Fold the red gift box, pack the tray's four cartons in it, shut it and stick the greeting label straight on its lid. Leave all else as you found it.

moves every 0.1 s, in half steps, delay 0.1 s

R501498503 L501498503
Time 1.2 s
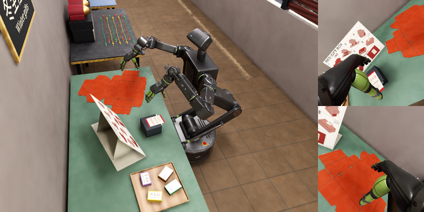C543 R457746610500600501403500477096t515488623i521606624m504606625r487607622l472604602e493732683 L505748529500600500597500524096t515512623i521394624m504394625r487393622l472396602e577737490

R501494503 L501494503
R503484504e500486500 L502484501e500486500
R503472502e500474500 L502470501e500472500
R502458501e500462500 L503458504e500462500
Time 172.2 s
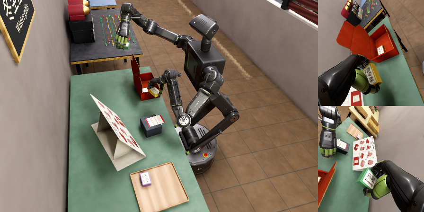C543 R451688590479598500497500400051t516515625i520582625m504579625r488578622l473578609e492688659 L505760563483598488557500418069t515493625i520409626m505409625r488409622l472413609e544759494

L482516605500514500500t501488499m500504500e453506579
L482516605500514500500e449480558
L481516602500514500500e447460541
L482516600502514501500e455468551
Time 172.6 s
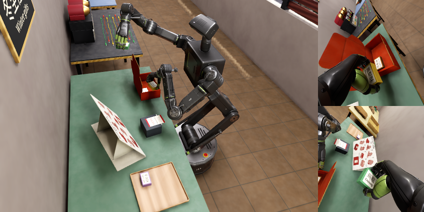C543 R451688590479598500497500400051t516515625i520582625m504579625r488578622l473578609e492688659 L500764586482598489548499412068t516493624i520409625m504409625r488409622l472413609e533756508

L482516600502514501500
L481516602502514501500
L481516602502514501500e471480571
L481516602502514501500e464454560
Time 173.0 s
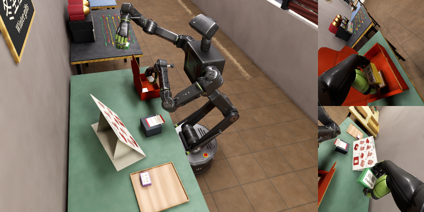C543 R451688591479598500497500400051t516515625i520582625m504579625r488578622l473578609e493688659 L496768609481598491538499408068t516493624i520409625m504409625r488409622l472413609e526752524

L481516599502514501500e461434554
L480514592502512501500e466430557
L487508555502508501500e481456538
L496500519e494486510
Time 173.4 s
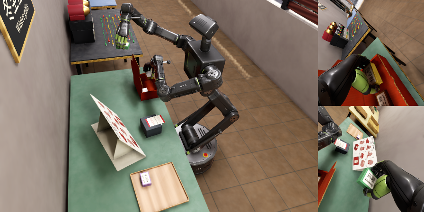C543 R451688591479598500497500400051t516515625i520582625m504579625r488578622l473578609e493688659 L492771626481598493530499405068t516493624i520409625m504409625r488409622l472413609e520741533

hold
Ri501499500r500497500
hold
Lt499488500r501502500
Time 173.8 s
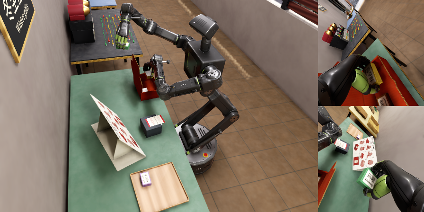C543 R451688590479598500497500400051t516515625i521582625m504579625r488578622l473578609e492688659 L492771627480598494530500404068t516493624i520409625m504409625r488409622l472413609e519739534

L501498498
L502498497
hold
hold
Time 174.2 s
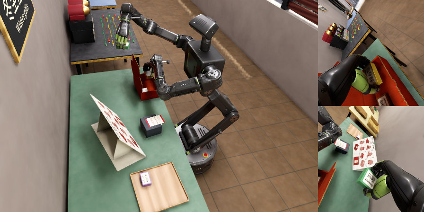C543 R451688591479598500497500400051t516515625i521582625m504579625r488578622l473578609e493688659 L492772627480598494530500404069t515493624i520409625m504409625r488409622l472413609e519740534

L501498498
hold
L495514497e498496495
L483544490e496488486
